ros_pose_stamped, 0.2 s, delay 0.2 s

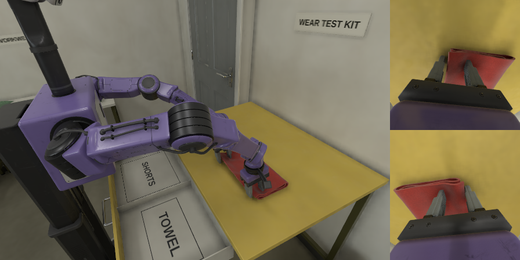R 592 -298 858, 13 0 -99, -99 0 -13, 47. L 588 -69 857, 14 0 -99, 99 0 14, 47. Base. Camera 196 -724 1502, 31 79 -53, 91 -41 -8
right_pose: {position: {x: 0.5922, y: -0.2985, z: 0.8575}, orientation: {x: -0.706, y: 0.706, z: -0.047, w: 0.044}}
right_gripper: {position: 0.0468}
left_pose: {position: {x: 0.5877, y: -0.0689, z: 0.8571}, orientation: {x: 0.707, y: 0.704, z: 0.047, w: 0.050}}
left_gripper: {position: 0.0470}
base: {forward: 0.0000, left: 0.0000, turn_left: 0.000}

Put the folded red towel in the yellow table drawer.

right_pose: {position: {x: 0.5984, y: -0.2985, z: 0.8535}, orientation: {x: -0.706, y: 0.706, z: -0.042, w: 0.041}}
right_gripper: {position: 0.0366}
left_pose: {position: {x: 0.5942, y: -0.0690, z: 0.8533}, orientation: {x: 0.708, y: 0.704, z: 0.044, w: 0.044}}
left_gripper: {position: 0.0365}
base: {forward: 0.0002, left: 0.0000, turn_left: 0.000}
